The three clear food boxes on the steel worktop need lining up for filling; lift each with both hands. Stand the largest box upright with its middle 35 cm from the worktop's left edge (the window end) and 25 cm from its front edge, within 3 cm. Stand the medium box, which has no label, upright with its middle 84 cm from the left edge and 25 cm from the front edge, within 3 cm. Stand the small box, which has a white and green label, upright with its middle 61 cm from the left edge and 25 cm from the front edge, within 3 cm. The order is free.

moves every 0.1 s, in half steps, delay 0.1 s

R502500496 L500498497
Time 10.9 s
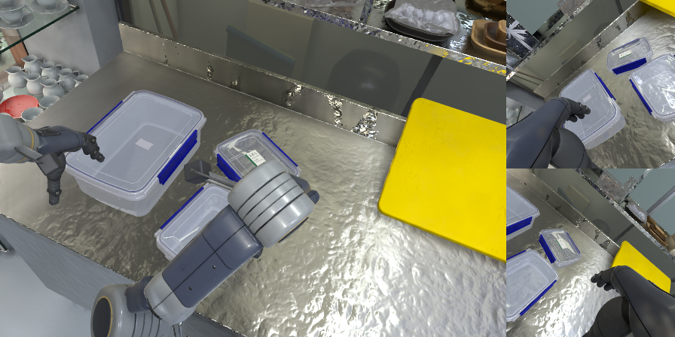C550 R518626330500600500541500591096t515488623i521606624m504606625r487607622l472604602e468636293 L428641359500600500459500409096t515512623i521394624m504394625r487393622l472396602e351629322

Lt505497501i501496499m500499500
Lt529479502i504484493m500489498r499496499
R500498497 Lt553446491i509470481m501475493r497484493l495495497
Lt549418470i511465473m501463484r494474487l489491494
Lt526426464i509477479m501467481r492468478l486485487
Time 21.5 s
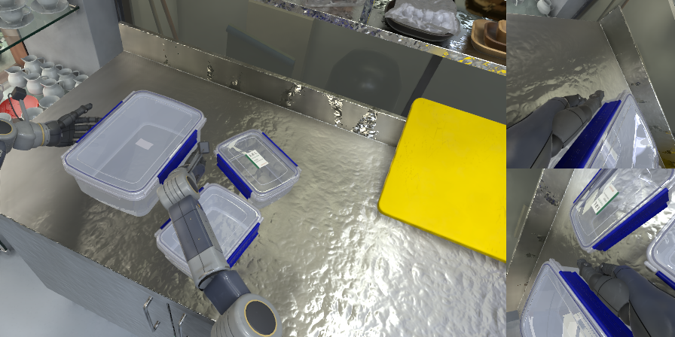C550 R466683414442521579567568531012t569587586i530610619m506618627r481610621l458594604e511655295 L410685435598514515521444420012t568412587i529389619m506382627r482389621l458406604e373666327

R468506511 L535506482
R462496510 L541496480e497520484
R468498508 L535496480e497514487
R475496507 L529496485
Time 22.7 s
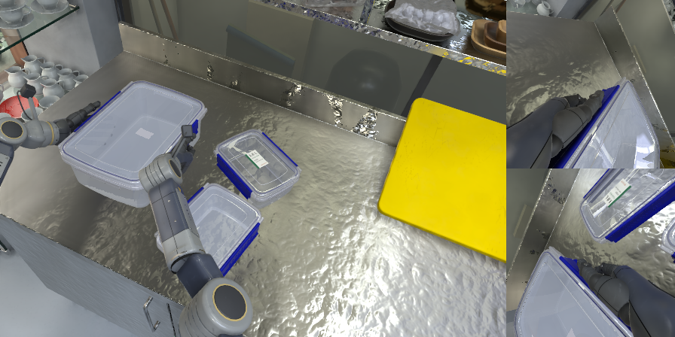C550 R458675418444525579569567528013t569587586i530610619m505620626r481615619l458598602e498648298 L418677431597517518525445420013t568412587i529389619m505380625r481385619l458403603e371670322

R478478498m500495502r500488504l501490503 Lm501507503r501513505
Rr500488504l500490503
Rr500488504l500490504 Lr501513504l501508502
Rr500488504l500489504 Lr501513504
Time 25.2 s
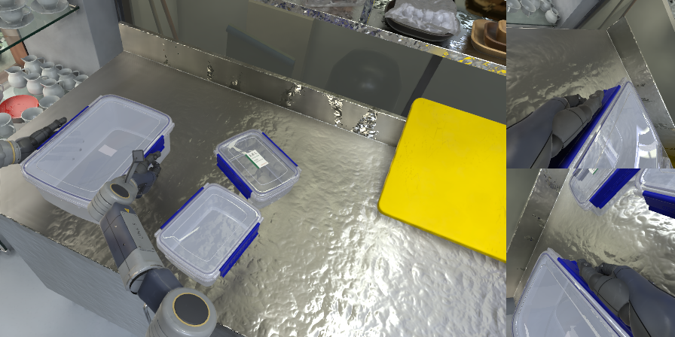C550 R436686409447524581572563528013t569587586i530612619m505619626r482610620l459594605e486653295 L395688424597516516522448418012t568412587i529388618m506382626r482389621l459406605e365674316

R509494485r497499501l497500499 L497498505m499493498r498506502l498496498
R526496481r498499500l497500499 L482498509r498505502l499497498
R538498477r499501500l499502499e550542488 L470498511r499501500l500497498
R545496476r501505498l500504499e545546482 L462496513r500493497l500498499
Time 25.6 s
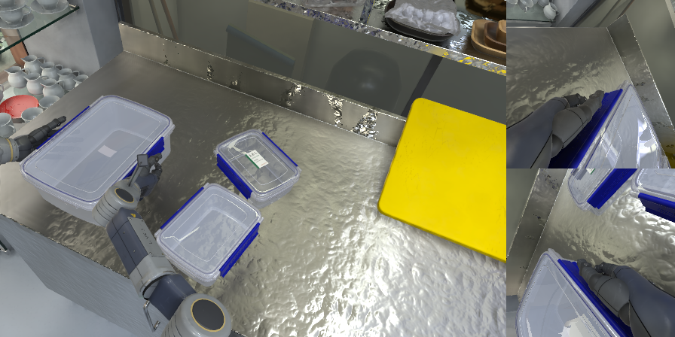C550 R439686406445521581569565530019t569587586i530617617m505625624r479611621l456595604e495660293 L392688426598513513518446418018t568412587i530383617m505375624r480394622l457402603e366668321

R535476482r501505498l501504499e526532484 L472476510r501490496
R517444492i500499500m500499500r502500500l502499500e501510494 L490442503
R503418495i500500499r501499500l501500500e491488505 L497416497r500495498
R499402496t499502500i499497501m500496502r501496501l501498501 L501402494i500501500m500500499r501503501l501502501
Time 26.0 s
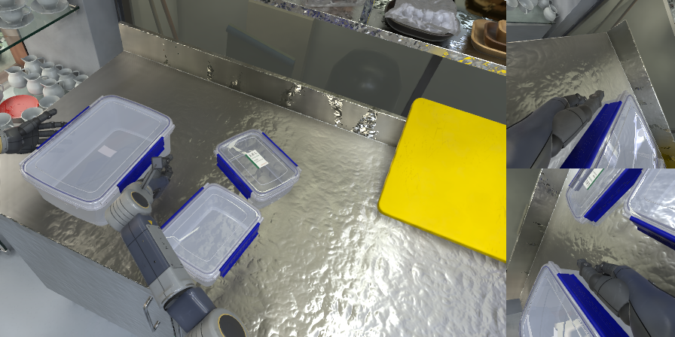C550 R445678403445520581569566530018t569587586i530616617m505624624r481615619l458597603e498664292 L387680428598512513518445418018t568412587i530383617m505375624r481384619l457400602e364662323

R503396495t497503499i499494503m500492503r501494502l501495502 L507396492m500499499r500502501l500501501
R511398491498500501500t495504499i499492503m500492503r501492503 L514396492498500501500t499499500i499503501m500502501r501505502l501503501e482468507
R529410482497500503500t499501500i499494502m500493502r501493503l501496501 L536408484494504502500t497497499i499507503m500507503r501508503l501504502e485470504
R550430467495502504500t503497501i500499500m500501500r500502499l500501499 L563428470490506503500t495496498i499508503m500509503r501508503l501505502e489486496
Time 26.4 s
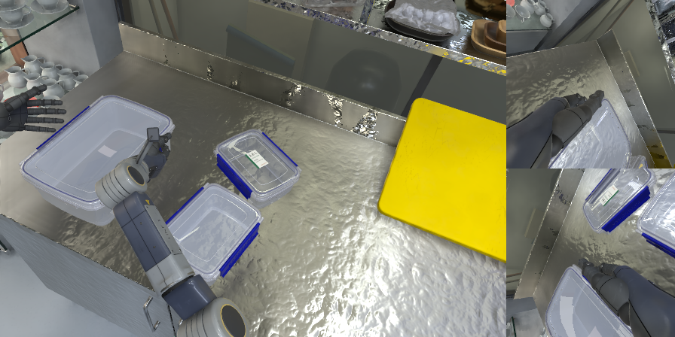C550 R446658402445520581569566530009t566590586i529611619m505617627r482609621l459593605e498657295 L388661427598513513518445419018t568412587i530385617m505375624r481386620l457402603e361658323

R566454454493504508500i500502499 L585452459488506504500t496497499i499507503m500507502r501508502l501505502
R572474449492504509500t502498500m500503499e554518487 L594472455487506506500t503502501i500499500m500501500r500497499l500501500
R574490448491502508500i500501500e556522483 L596486453485508504500
R575500450491502508500e552528479 L595494452485508504500
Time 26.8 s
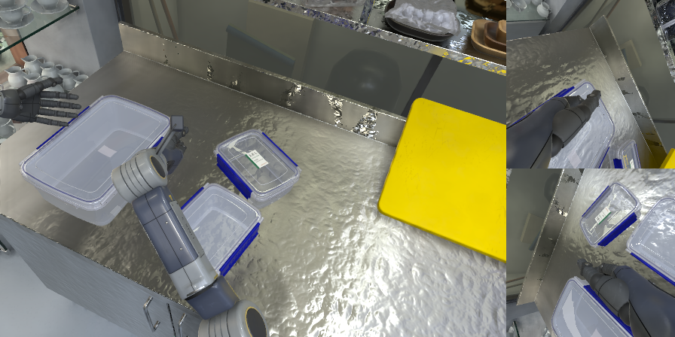C550 R461647392446522581566572524011t568588587i529610619m505618627r482610621l459594604e511660293 L408650418598518507517437424008t567410586i529391620m505383626r482393622l459407605e359658322

R575508447491504508500e548532474 L595502452484508505500t501501500
R575510447492504506500e546532471 L595506452484508505500
R575514447492502509500e543534468 L594506450485508507500
R575518447492502509500e541534465 L594510450485508507500
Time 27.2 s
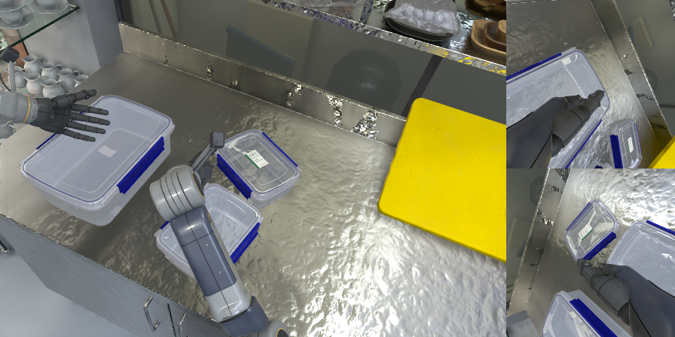C550 R475648383447524581563576518012t569588586i529610619m505618626r482610620l459594604e519665288 L426651409598522500516430430011t569412587i529389620m505382626r482390621l458406604e361659323

R574520445491504508500e538534461 L594514450484508505500
R574522445491504508500 L592516449484508505500
R573526447491502508500 L591518447485508507500
R573528447491502508500 L589520448485508507500e532496520
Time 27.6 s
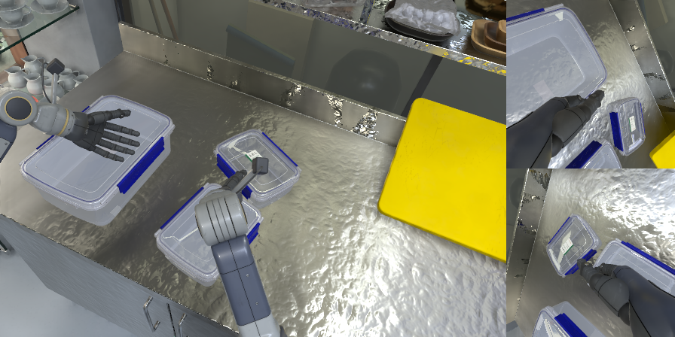C550 R492653371447526581558581512012t569588586i529610619m505618626r482610620l459594604e527673279 L447654398596526492516423439011t569412587i529389620m505382626r482390621l458406604e366659326

R573532447491504508500 L588524450485508507500e531494519
R571534448492504506500 L585526449487508506500
R560532454492502506500 L576528454488506504500
R550530463494502505500e514522463 L561528464490504503500
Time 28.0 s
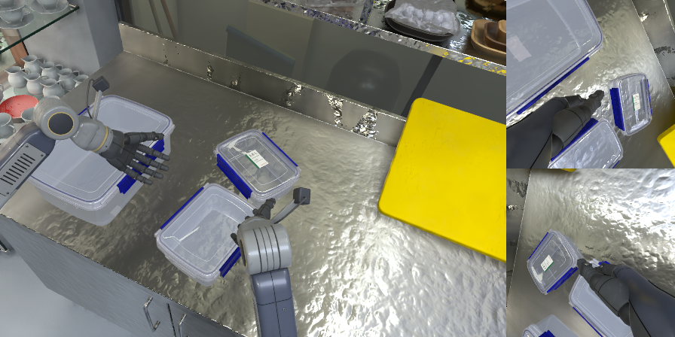C550 R509661358448529580553585504012t569588586i529610619m505618626r482611620l459594604e533682266 L468661386594529482516416448011t569412587i529389620m505382626r482390621l458406604e376659331

R530522476e510512474 L537518475493504503500
R510508490498500501500 L514508489
R500500497 L500500497500500500500
hold
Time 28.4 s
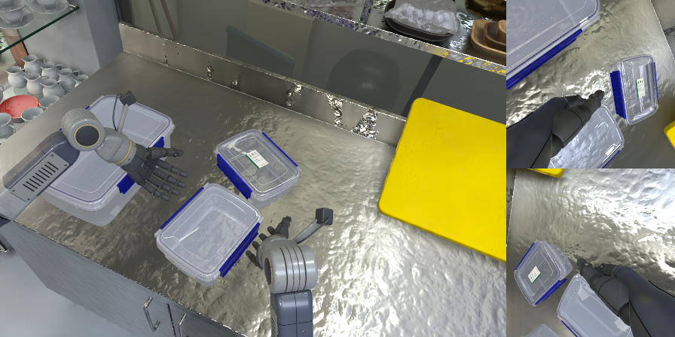C550 R515665354448529580551586502012t569588586i529610619m505618626r482611620l459594604e534684263 L475664381593530479517414451011t569412587i529389620m505382626r482390621l458406604e378659332

hold
hold
R502530499 L502530499
R501564502 L502562499
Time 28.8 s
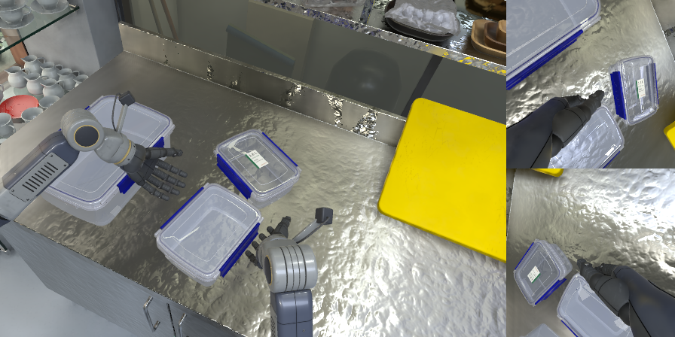C550 R515665354448529580551586502012t569588586i529610619m505618626r482611620l459594604e533686261 L475665382593530479517414451011t569412587i529389620m505382626r482390621l458406604e378661331

R500582500 L502582499e498538478
R500584497 L499586498e497538477
R500576497 L499576498e501534479
R497562500 L502560496
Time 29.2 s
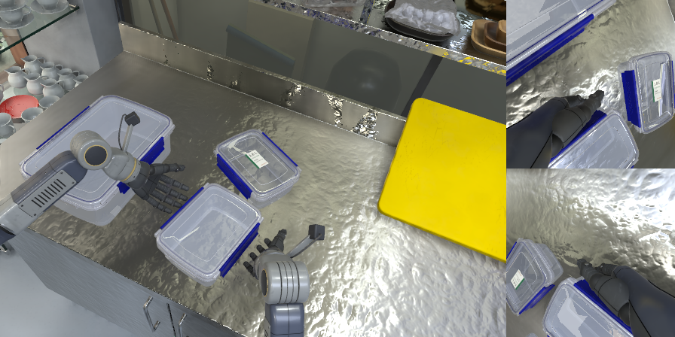C550 R515681355447530580551586502012t569588586i529610619m505618626r482611620l459594604e529692254 L475681382593530479517414451011t569412587i529389620m505382626r482390621l458406604e378668327

R482534509 L519534485
R467510519 L533512474
R462500523 L537500473
R466498522 L534498475
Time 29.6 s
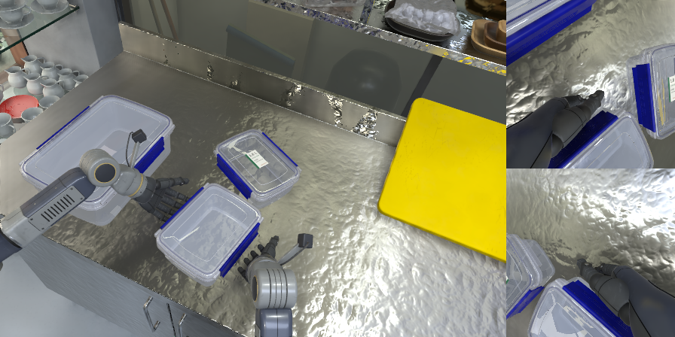C550 R511690357447530580551586502012t569588586i529610619m505618626r482611620l459594604e525695251 L479690379593530479517414451011t569412587i529389620m505382626r482390621l458406604e380672325

R474498516 L526496479
R480496511 L522496482
R481488508r499497502l500499501e507490515 L520488484r499503501
R485476507m500497501r498495503 L517478486m500503501r498505502
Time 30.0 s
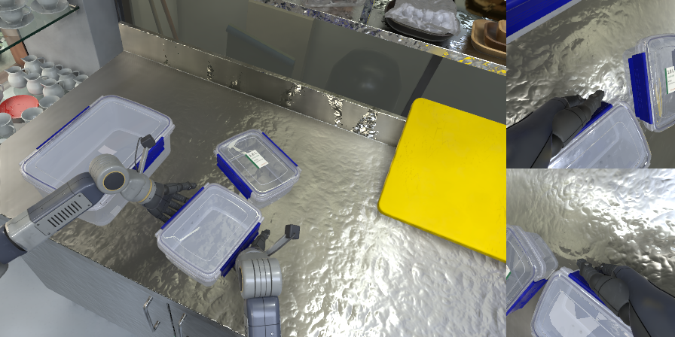C550 R506690361448531580552585501013t569588586i529610619m506620626r483615619l459596603e525693255 L483689376593532480519415450013t569412587i529389620m505380625r483385619l459404603e382673326

R488460504r498492504 L514460489m500505502r498508503e503482513
R486446501m500494502r499490504l500494502 L513446487r498509504l500505502e503478516
R486444501m500494502r499489504l500493503 L512444486m500507503r498510504e504480515
R486450501m499493503r499488504 L512452486r498511504l500506502e507484512
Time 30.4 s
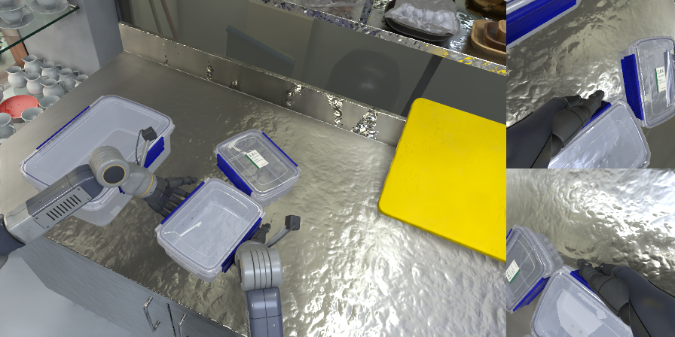C550 R506683361449533579553585500013t569588586i529610619m506621625r482616619l458598603e527690260 L484682376592533480520416450013t569412587i529389620m505379625r482384618l458403603e382668328

R487468503r499488504l500493503 L514470486m501507503r498512504e508492507
Rr499488504l500493502 Lm501507503r498512505l501506502
R485496504m500494502r499488504 Lm501507503r499513505
Rr499487504l500493502 Lm500507503l501506502
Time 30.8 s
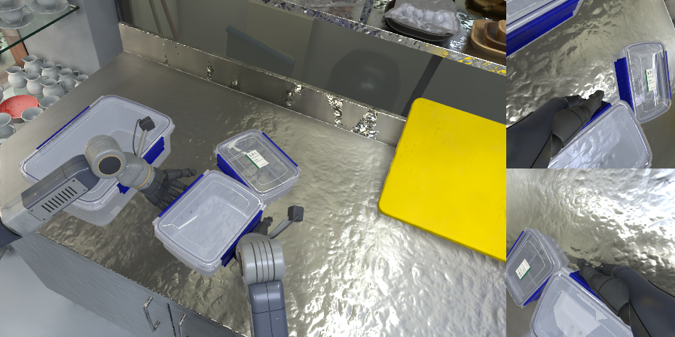C550 R506677361449533579554584500012t569588586i529610619m505619626r482614619l458595604e529687263 L483676376592534480520416449012t569412587i529389620m505380626r482386619l458404604e382665330

Lm500507502r498514504l500506502
R485494504r499487504 L517492483i501497498m500503501r498510503l499502501
R493480501l501495501 L528480480m501502500
R505466496r500487504 L543466473m501501500r498508503l499501500
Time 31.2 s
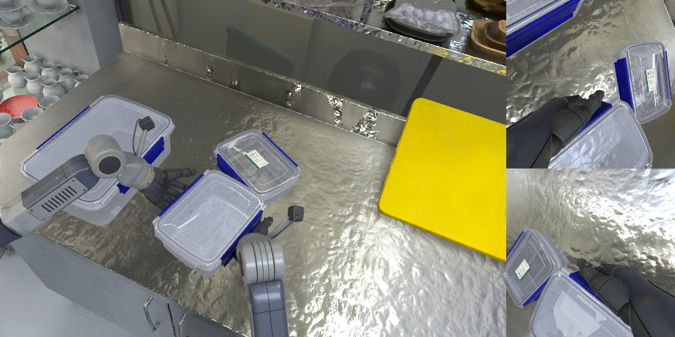C550 R507676361449533579554584499011t569588586i529610619m505617627r481612620l458594604e529687263 L483676376592534481520416449012t569412587i529389619m505382626r482387620l458406604e382665330

R521454488 L558454466i500499500l500502500
R536446481r500487505 L570446462m501502501r498510504
R550446475 L583446456r498511504l500503501e553472524
R560452472505500506500 L593452453495502491500r498512504e560470524
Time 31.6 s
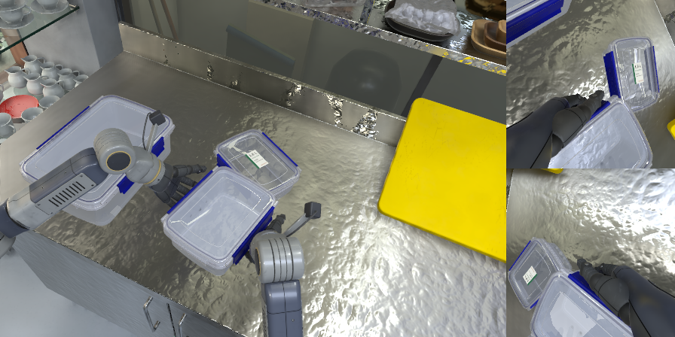C550 R516667357449533579554584499011t569588586i529610619m506617627r482612620l459593604e535683264 L493666372592534480520416449015t569412587i530386618m505378625r481384619l458403603e390658336

R566464470r499486504l500497501 L601464450e569476519
R569478468506500508500m500497501 L602474448r498513505e574484512
R572490468 L604488447495502491500l500504502e576490505
R572502468r499486504 L604500447r499514505e577496500
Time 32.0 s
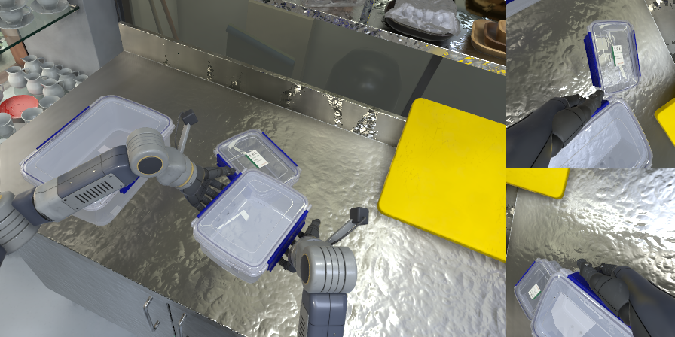C550 R534661349450533580554584499011t569588586i529610619m506617627r482612621l459593604e541681259 L511660365592534480520416449015t569412587i530386618m505378625r480383618l457402602e404652339

R569514468l500498501 L602510448l500505502e576504493
R567524469505500506500m500498501r499485504 L599520448495502491500r499515505l501505502e575506488
R564532471 L597530448r499515505l501505502e571510483
R563538473 L594536450l501505502e571512479
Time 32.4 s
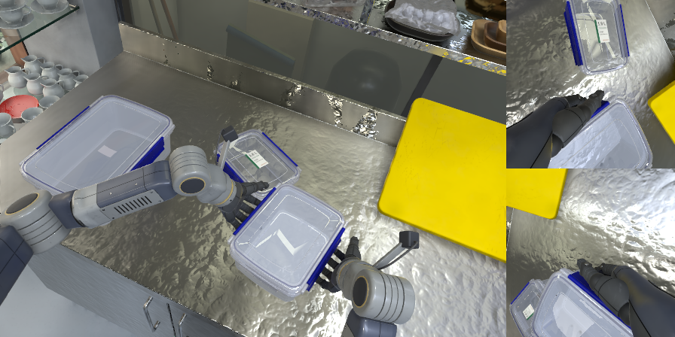C550 R553665341450533580554584499011t569588586i529610619m506617627r482612621l459593605e544684251 L530665357591534479520417449015t569412587i530386618m506379625r480384619l457402603e419651338

R558544474506500508500l500498500 L591542450492502491500r500515505e568514476
R555552476 L588546453r500516505l501505502
R548558480m499498500r498484504l500499500 L579552454
R540560483503500507500 L571556458495500491500l501505502
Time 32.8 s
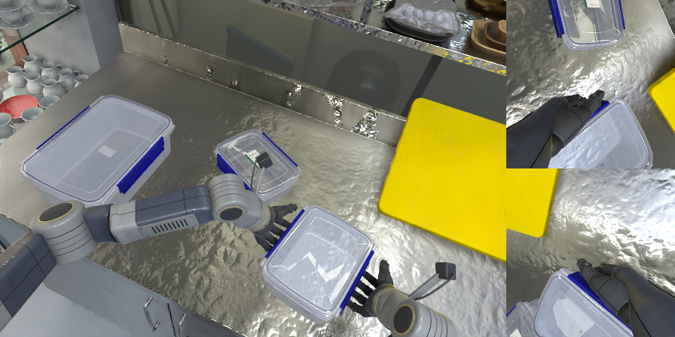C550 R570675333451533581554584499011t569588586i529610619m506617627r482612620l459593604e544687244 L547676350591534478519416449015t569412587i530386618m506379625r481385619l457403603e432653333

R518558491 L552554466
R500552500m500498501r499483504e481518482 L531546475
R487540506l500499501e484514487 L518534481
R481528508 L513522482m500501501r500515505
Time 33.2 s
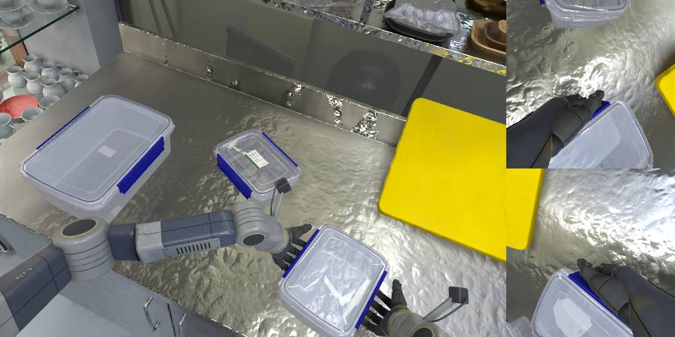C550 R577686330451533581554584498011t569588586i529610619m505618626r481612620l458594604e542689241 L554687347591534478519416449014t569412587i530386618m506380625r481385619l458403603e437656329

R481514508r499483504 L513508482
Rr499482505
R482502509 Lm500499499l500501500
Rl500499500 Lm500498499r498512504
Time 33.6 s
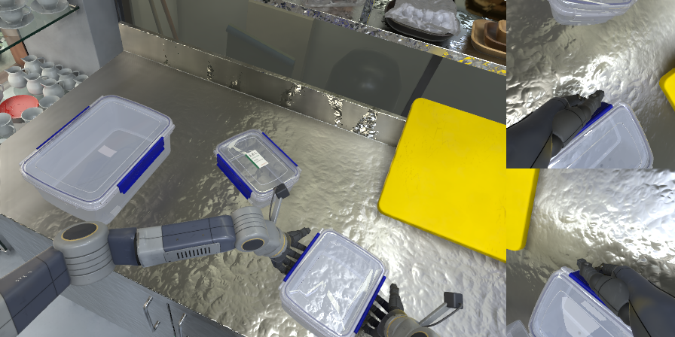C550 R577690330451533581554584498011t569588586i529610619m506617626r482611620l458594605e540691239 L554690347591534478519416449014t569412587i530386618m506380626r482388620l459406604e437658328

R482502509i501506497m500506498r498490504l499505498 L512500483i500496498m500494497r497507503l499496499
R490500503m500508497r498491503l498506497 L504500489r497506503l498495498
R501500494i501505498m500508497r497492503l498506497 L493500498r496505502l498495498
R514500486m500503499r497493502l499502499 L481498508r496504502e476510509
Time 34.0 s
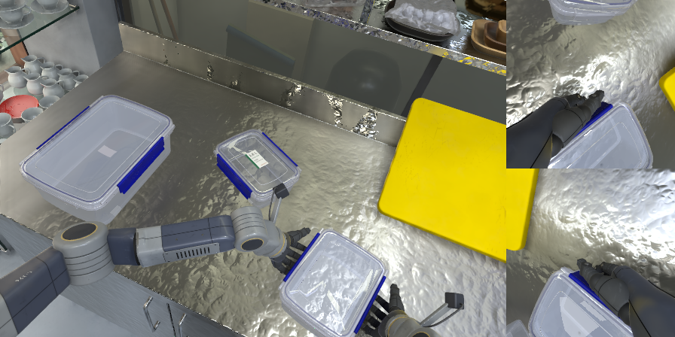C550 R577690330451533581554584498017t569588586i530616617m506623624r481611621l457599602e541690239 L554690347592534478518416449018t569412587i530383617m506375624r482388621l457402603e436658329

R524496478r498497501 L471496515r497501501e470508511
R531494472r500503499 L463496525r499497499e468508511
R531488472m500502499r502510497 L463490525r502493497
R519464482m500500499r502510496 L476464514r502493496
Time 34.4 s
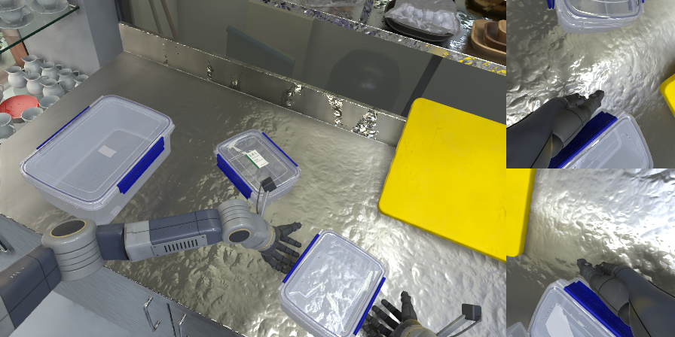C550 R584689324450530581551586500018t569588586i530617617m506625624r479610621l457600602e543689238 L547689352592530477516414451019t569412587i530382616m506375623r479387621l457400602e429660331

R503436495 L489436506r502495497
R494414505502500499500 L494416505502502499500
R484408515500502497500i501508496m500509495r499510495l499507496 L488410514506502501500e501452517
R469418538499504493500i502513493m500514492r499514492l498510494 L476424534511502501500r500499500
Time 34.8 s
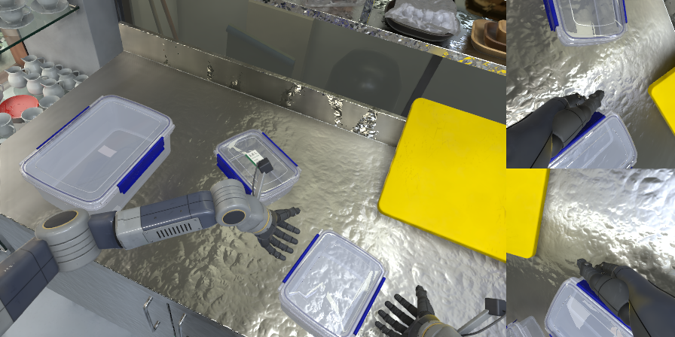C550 R584675325450530581552586500018t569588586i530617617m506625623r480617618l457600602e548685240 L546675353592530477515415450019t569412587i530382616m506375623r481382618l457400602e428656333

R454434558500506490500 L467444555517502502500i501492496m500491495r499491495l498493496
R441452571498506488500e505476542 L459464567521504501500i502488493m500487492r498487493l498490494
R438464576499508486500e501478543 L457476574524504501500l498492495
R438472579499508486500e492480548 L455486575524504501500
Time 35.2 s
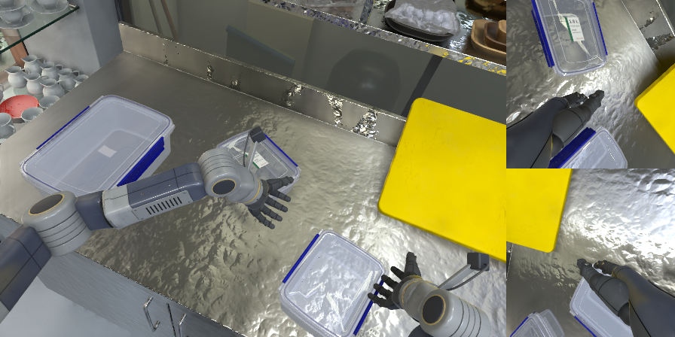C550 R575663338457535583558581496031t569588586i532629610m506638616r479630610l455609596e551678248 L538664366591535479515423438029t569412587i531373611m506364617r479372612l455392597e425648337

R435480578500508487500e487480551 L453490576525504503500r500499499
R433486580500508487500 L453494579525504503500
R433488580499508486500 L455498578525504503500
R433490580500508484500 L453502576527504501500
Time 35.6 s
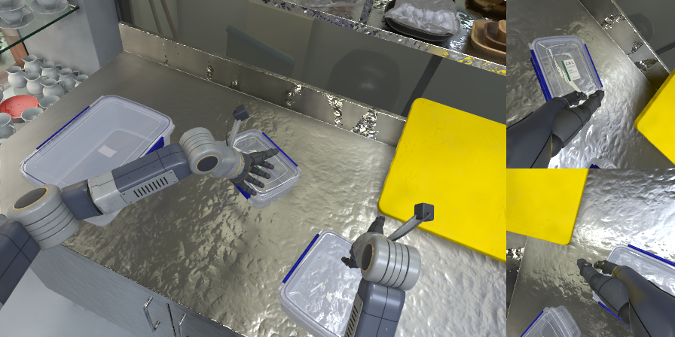C550 R561659356465540585566575492031t569588586i532630610m506638615r479630610l455609596e549674259 L529663384590540483514436424031t569412587i532370609m506362615r479369611l454390596e419646339

R433494580500510484500 L453504576527504501500e478498505
R432498581499510486500 L453506576525504503500
R432498578499508486500e468462559 L453506576525504503500
R432502578499508486500e464458557 L455508575527504501500
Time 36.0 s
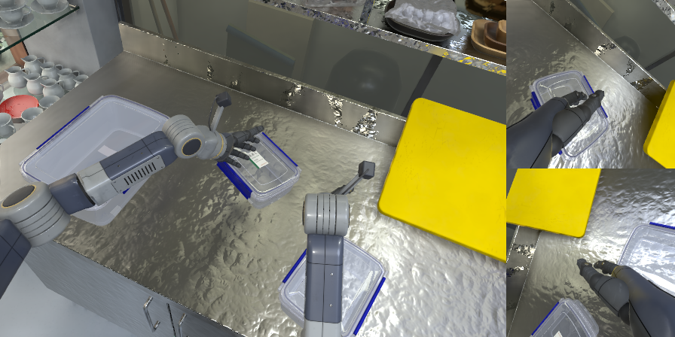C550 R547658375476544586573567486031t569588586i532630610m506638615r479630610l455609596e542668273 L519665402589545488512453413031t569412587i532370609m506362615r479369610l454390596e414646340

R433504577499510486500 L457510574527504501500
R432508575500510484500 L457512571525504503500
R437510571500508487500 L459514567525502503500
R445514560498506488500 L466516553522502502500
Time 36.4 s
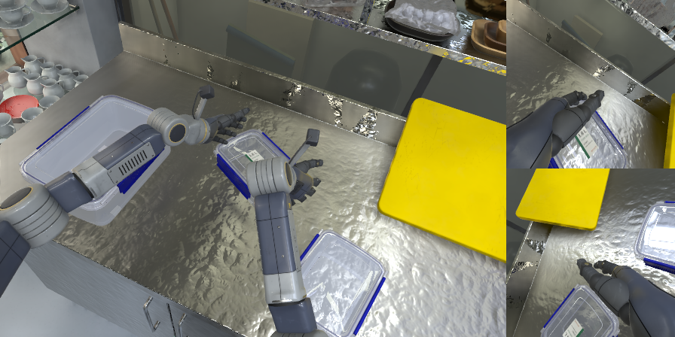C550 R533660393487547587579558481031t569588586i532630610m506638615r479630610l455610596e532659285 L510667419588548494509471405031t569412587i532370609m506362615r479369610l454390596e412648340

R460514543500506490500 L475514539517502502500
R478508520 L486506521
R494502502
hold
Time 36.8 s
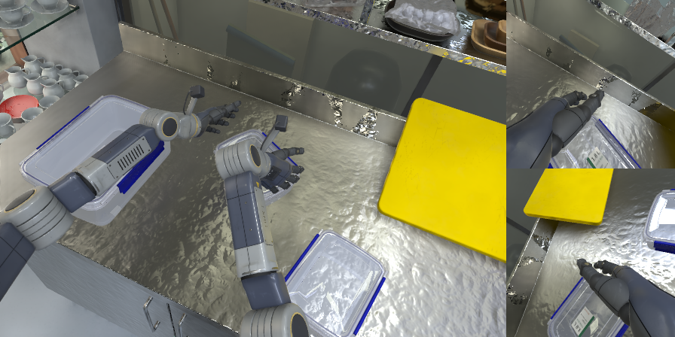C550 R525663401492548587582553478031t569588586i532630610m506638615r479630610l455610596e522653292 L505670427587549498508481402031t569412587i532370609m506362615r479369610l454390596e415649339

hold
hold
L499500496
L498500494
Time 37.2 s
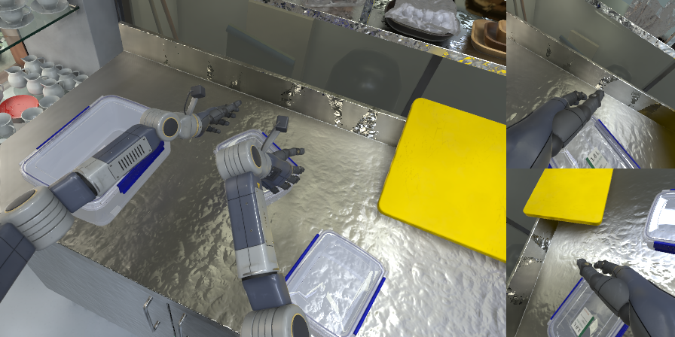C550 R526663401492548587582553478031t569588586i532630610m506638615r479630610l455610596e522653292 L505670427587549498508481402031t569412587i532370609m506362615r479369610l454390596e415649339

R500500497 L498500494
hold
hold
hold
R499530498 L498528494
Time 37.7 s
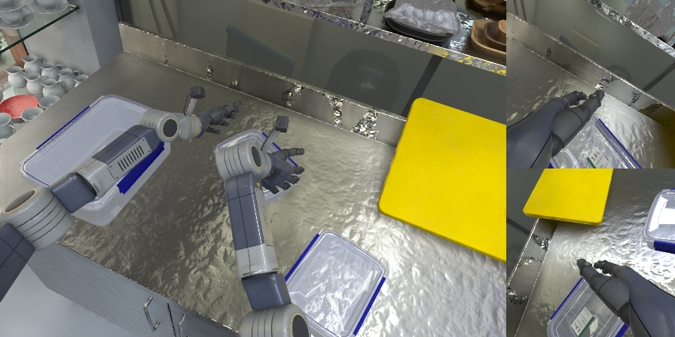C550 R526663401492548587582553478031t569588586i532630610m506638615r479630610l455610596e522653292 L505670427587549498509481402031t569412587i532370609m506362615r479369610l454390596e414649339

R499560498 L498558494
R500568497e501528489 L499568496
R500556497e502518493 L502556493
R494532505 L507532484
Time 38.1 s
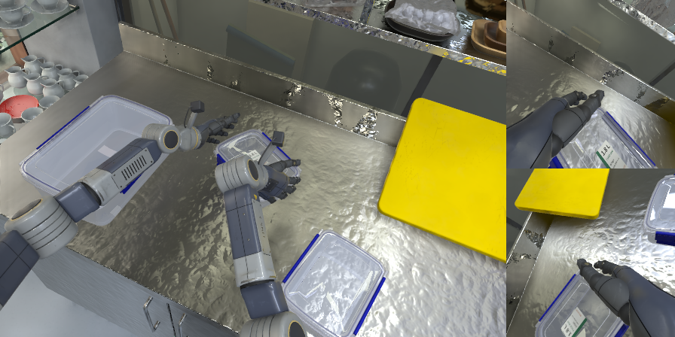C550 R526675401492548587582553478031t569588586i532630610m506638615r479630610l455610596e522658290 L505682427587549498508481402031t569412587i532370609m506362615r479369610l454390596e416654338

R486508511 L512508477
R483496514 L514498476
R487498513 L512496477e496500501
R490498510 L511496481e498498501
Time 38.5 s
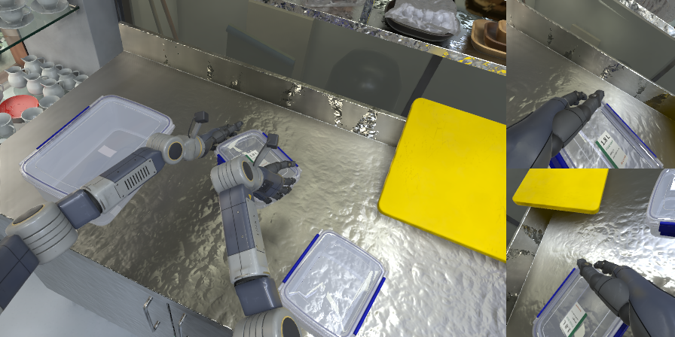C550 R523678404492548587582553478031t569588586i532630610m506638615r479630610l455611595e520657292 L508685423587549498509481402031t569412587i532370609m506362615r479369610l454389595e415657337

R489498506 L511496481
R488496492 L509498470
R487496474r499498502l499495504 L505498458l501504504
R483498460m500499502r499497503l499494505 L501498448m500501501l502505504
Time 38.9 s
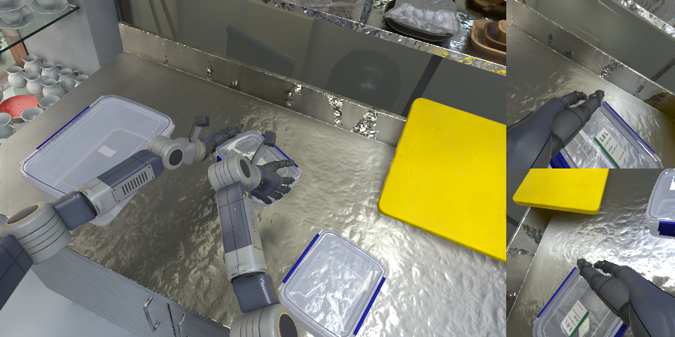C550 R522678403493550587582552477032t569588586i532630610m506640614r479633608l454615592e519658291 L507685419587550499509482402032t569412587i532370609m506361615r479368609l453386593e410659337

R483498450l499492506 L500498436499502498500r501502502l502506505e459520494
R480498444r500496503l500491506 L499498429m499501502r501502502l502507505e457522491
R481500441m500498502r500495503l500491506 L498498427l502507505e463526486
R480500444r500495503l500491506 L500498430r501503502l502507505e471528483
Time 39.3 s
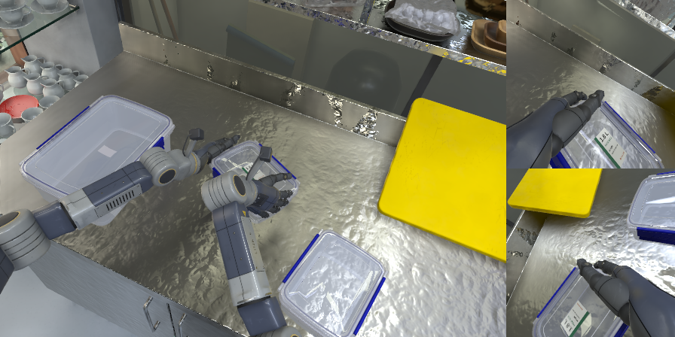C550 R520678390493550587582552477032t569588586i532630610m506639616r479632610l454613594e524667285 L504685407587550499509482402032t569412587i532370609m505360616r479368610l454388594e399664334

R481498451m500498501l500490506 L503498433l502507505e477526485
R483498460r500496503l500490507 L504498445e484522487
R486498473l500490507 L506498457m500502501e491516489
R487498487m500499500r500496503l500490507 L509498470497502497500l502507505e499508493
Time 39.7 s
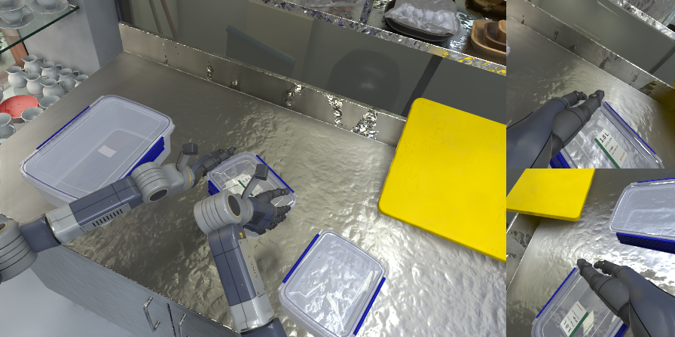C550 R518678381493550586582551477032t569588586i532630610m506639616r479631610l454612594e527672281 L503685398587550499509482402031t569412587i532370609m505361616r479369610l454389595e395668332

Rl500489507 Lm501501500
Rl501489507 Ll503508506
hold
R493498503i500503497m500503498r500500501l500491505 L511498488i500498499m500499499r500501500l502506505
R497498497r500501500 L505498496m500498499
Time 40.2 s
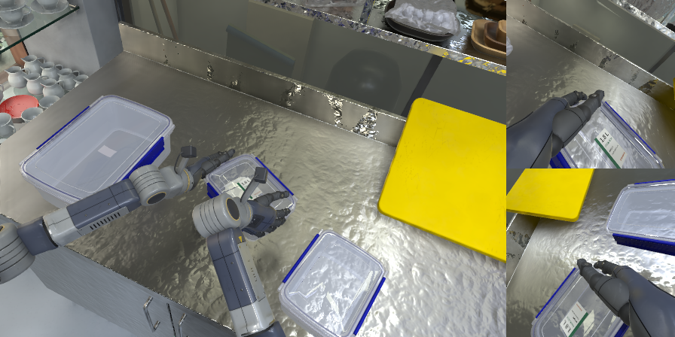C550 R518678380493550586583551476031t569588586i532630610m506638616r479630611l454612595e527672280 L502685397587550499509482402031t569412587i532370609m506361616r479369610l454389595e394669331

R504498486i500502498m500503498r500501499l500492505 L497498505r499500500
R509498480r500501498 L490498513r500499499
R515500477r500502498l501496502 L485500520497500500500i500504503m500506504r501511507l501502501
R519508479506496511500l501501500 L484504525490502500500i497521511m500522512l499497498
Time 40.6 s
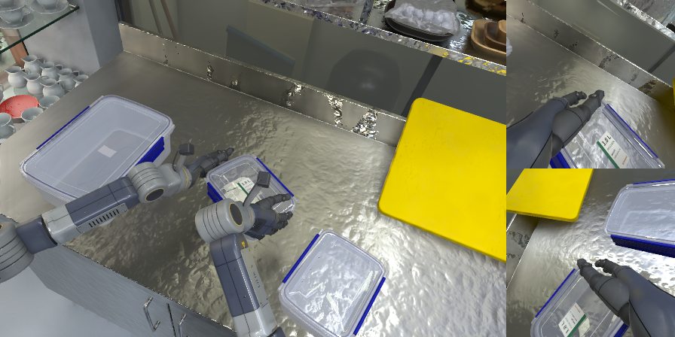C550 R519678378492549587582553478034t569588586i532632607m506641614r479631610l453605599e528675277 L501685399587549498508481402033t569412587i532368608m506359615r479369610l455393599e393668331

R521516481509492518500i500497502m500497502r500498501l501504497e521530460 L489510527481504502500m500522511r502513507l499495497
R522520482512488521500l500505497 L493514526475506504500i499510505m500511505r502512505l499497497
R519520485513486523500 L496514524473506504500i500501500r500501501l500501500
R517520489513486523500 L499514521473506504500t498499500i500504501m500505502r500505502l501503502
